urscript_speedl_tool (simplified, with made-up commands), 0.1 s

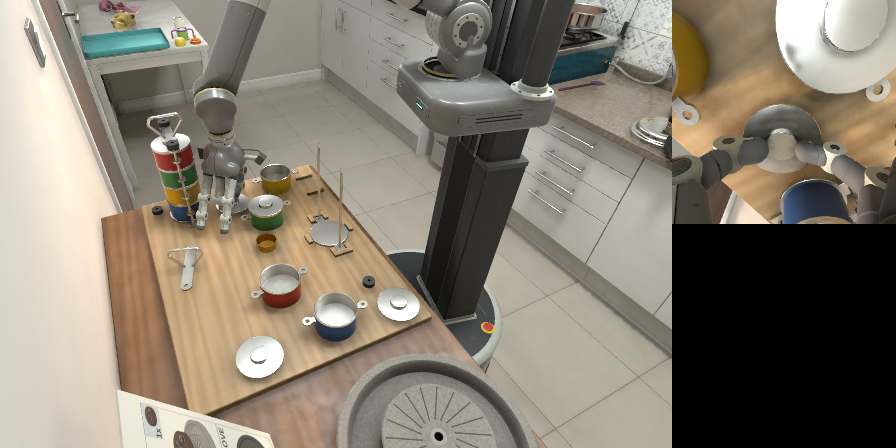R -261 666 883, -1 100 0, -21 0 -98, 25, tips 0 -27 158, 30 118 163, 0 21 160, -30 118 162. Base. Camera 701, 1 64 77, 100 -1 0

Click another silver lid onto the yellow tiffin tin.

speedl(in_tool([-0.001, 0.002, -0.047, 0.00, 0.00, 0.00]), a=5)
rq_move(237)
set_thumb([0.000, 0.000, 0.000])
set_index([0.000, -0.021, 0.016])
set_middle([0.000, 0.000, 0.000])
set_ring([0.000, -0.015, 0.014])
set_base([0.000, 0.000, 0.00])
